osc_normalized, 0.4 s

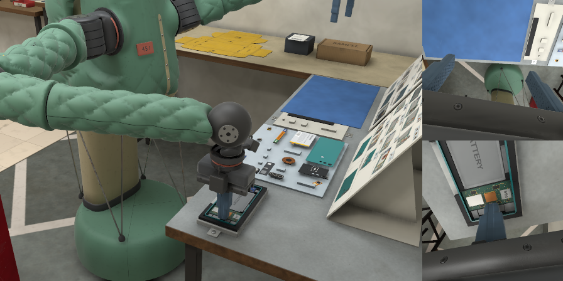R 795 -468 32, 0 0 -100, 99 16 0, 0. L 694 315 317, 0 0 -100, 0 -100 0, 110. Camera 1212 -1102 600, -52 72 -46, 80 60 3

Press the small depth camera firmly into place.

[-0.001, -0.007, 0.028, 0.000, 0.003, -0.002, 0.78, 0.001, -0.002, 0.000, 0.000, 0.000, 0.000, -1.00]
